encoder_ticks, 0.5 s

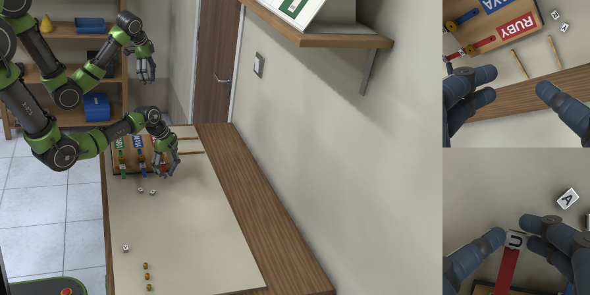R joints -35 17 79 -20 -64 -166, 554 32 68, 0 -22 -97, -94 -33 8, 15, tips 0 -18 145, 12 11 145, -12 16 146. L joints 17 16 124 -12 -105 -140, 532 345 309, 18 -23 -96, 53 84 -11, 35, tips 0 27 145, 12 -25 147, -12 -26 146. Torso joints 759. Base. Camera 320 -1244 957, 28 82 -51, 96 -27 10
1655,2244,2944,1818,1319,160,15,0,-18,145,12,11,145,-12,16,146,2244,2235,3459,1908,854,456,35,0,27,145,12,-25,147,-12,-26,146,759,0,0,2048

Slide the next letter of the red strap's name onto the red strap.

1608,2297,2867,1789,1324,218,2,0,-16,145,12,11,145,-12,11,144,2245,2235,3458,1908,854,456,35,0,26,145,12,-26,147,-12,-26,147,759,0,0,2048
